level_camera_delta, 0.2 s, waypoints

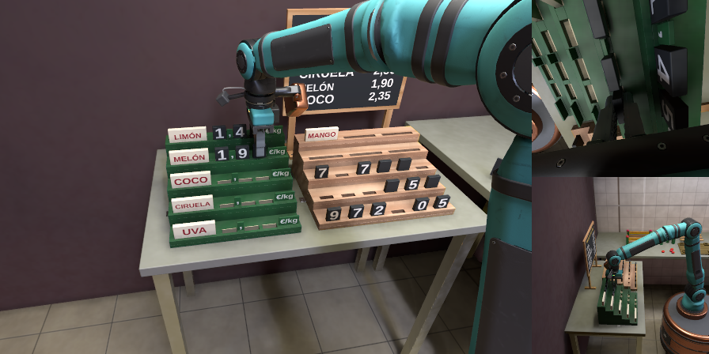R -10 428 743, 0 100 1, -18 -1 98, 10. Camera 526, 1 57 82, 100 -2 0

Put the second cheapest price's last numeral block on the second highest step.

R500501501500500500516
